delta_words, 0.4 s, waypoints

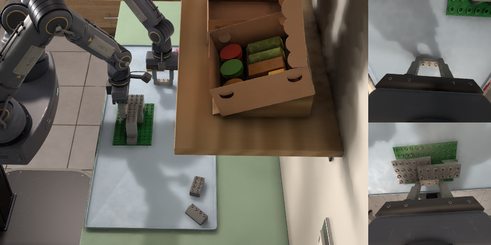R -206 1360 1361, 1 100 0, -1 0 -100, 46. L -82 1424 1563, 0 100 0, -100 0 6, 46. Base. Camera 1449, 0 72 69, 100 1 0

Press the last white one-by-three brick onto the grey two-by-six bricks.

R right 0 tipaway 0 open 12 L down 1 away 1 tipaway 0 close 10 B500500500
